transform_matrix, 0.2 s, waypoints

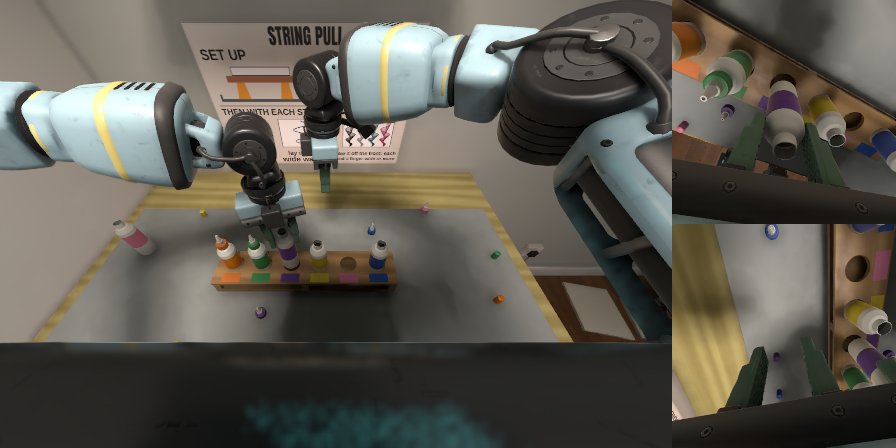R 539 27 1067, -1 1 -100, -99 -11 1, 35. L 404 109 1026, -8 -7 -99, 27 -96 5, 38. Base. Head 0 50. Camera 129 0 1406, 64 0 -77, 0 -100 0
right matrix: 0.107 -0.994 -0.012 0.539 -0.994 -0.107 0.012 0.027 -0.013 0.011 -1.000 1.067; gripper: 0.035
left matrix: 0.960 0.267 -0.082 0.404 0.262 -0.963 -0.069 0.109 -0.097 0.045 -0.994 1.026; gripper: 0.038
base: 0.000 0.000 0.000
head: 0.001 0.879

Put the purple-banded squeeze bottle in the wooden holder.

right matrix: 0.106 -0.994 -0.012 0.539 -0.994 -0.107 0.011 0.027 -0.012 0.011 -1.000 1.067
left matrix: 0.960 0.267 -0.082 0.406 0.262 -0.963 -0.069 0.110 -0.098 0.045 -0.994 1.020; gripper: 0.033
